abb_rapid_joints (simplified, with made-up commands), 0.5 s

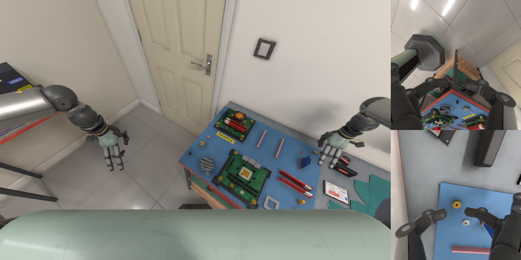R joints 87 65 -121 47 -65 22 -81, 456 -685 46, -4 2 -100, -93 37 4, 31, tips 0 -25 129, 23 102 129, 0 23 131, -23 100 132. L joints 105 72 -117 119 -69 5 -44, 420 331 136, -1 -18 -98, 100 1 -1, 27, tips 0 24 129, 23 -102 129, 0 -21 130, -23 -102 129. Torso joints 774. Base. Head 0 54. Camera 128 -1 691, 58 0 -81, 0 -100 0
T_ROB_R: MoveAbsJ [86.7,64.6,-121.3,47.4,-64.7,22.1,-80.8], v10, fine, tool0;
T_ROB_R: g_MoveTo 30.6;
T_ROB_R: Set_thumb [0.0,-25.3,129.1];
T_ROB_R: Set_index [23.0,102.4,129.1];
T_ROB_R: Set_middle [0.0,23.0,130.7];
T_ROB_R: Set_ring [-23.0,99.9,131.6];
T_ROB_L: MoveAbsJ [105.3,72.3,-117.4,119.2,-69.3,5.3,-43.8], v10, fine, tool0;
T_ROB_L: g_MoveTo 27.2;
T_ROB_L: Set_thumb [0.0,23.8,128.8];
T_ROB_L: Set_index [23.0,-102.2,128.9];
T_ROB_L: Set_middle [0.0,-21.1,130.3];
T_ROB_L: Set_ring [-23.0,-102.4,129.2];
Set_torso [774.3];
Set_base [0.0,0.0,0.0];
Set_head [0.0,54.1];

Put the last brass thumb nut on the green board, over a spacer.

T_ROB_R: MoveAbsJ [86.6,65.0,-121.0,48.5,-64.4,21.3,-80.4], v10, fine, tool0;
T_ROB_R: g_MoveTo 30.8;
T_ROB_R: Set_thumb [0.0,-25.7,128.9];
T_ROB_R: Set_index [23.0,102.2,129.4];
T_ROB_R: Set_middle [0.0,23.2,130.7];
T_ROB_R: Set_ring [-23.0,103.4,128.1];
T_ROB_L: g_MoveTo 27.3;
T_ROB_L: Set_thumb [0.0,23.9,128.8];
T_ROB_L: Set_middle [0.0,-21.0,130.4];
T_ROB_L: Set_ring [-23.0,-102.3,129.3];
Set_base [0.0,0.1,0.0];
